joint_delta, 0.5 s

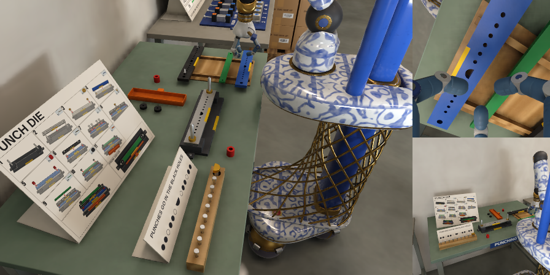R joints 5 26 -31 136 33 25 -64, 323 -169 909, 0 1 -100, 100 0 0, 34, tips 0 -25 132, 21 13 133, -22 12 133. Torso joints 593. Base. Camera 227 1063 1530, 15 -73 -66, -98 -20 0

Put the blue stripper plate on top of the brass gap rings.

R571537546494537465438501t500500500i500500500m500500500
